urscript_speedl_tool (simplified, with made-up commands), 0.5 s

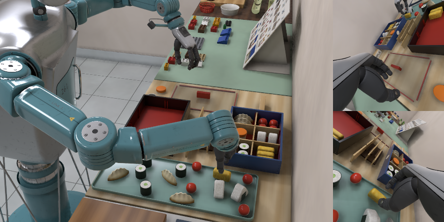R 153 731 831, 0 100 0, 44 0 90, 17, tips 15 25 124, 16 69 125, 6 44 74. L 65 679 1337, 0 100 0, -72 0 69, 40, tips 15 -20 124, 21 -74 125, 4 -74 125. Base. Camera 1590, 0 55 83, 100 1 0

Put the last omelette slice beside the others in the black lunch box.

right: speedl(in_tool([0.003, -0.001, 0.038, 0.00, 0.00, 0.00]), a=5)
right: rq_move(211)
right: set_thumb([0.000, 0.000, 0.000])
right: set_index([0.000, 0.000, 0.000])
right: set_middle([0.000, 0.000, 0.000])
left: speedl(in_tool([0.000, 0.000, 0.000, 0.00, 0.00, 0.00]), a=5)
left: rq_move(149)
left: set_thumb([0.000, 0.000, 0.000])
left: set_index([0.000, 0.000, 0.000])
left: set_middle([0.000, 0.000, 0.000])
set_base([0.000, 0.000, 0.000])
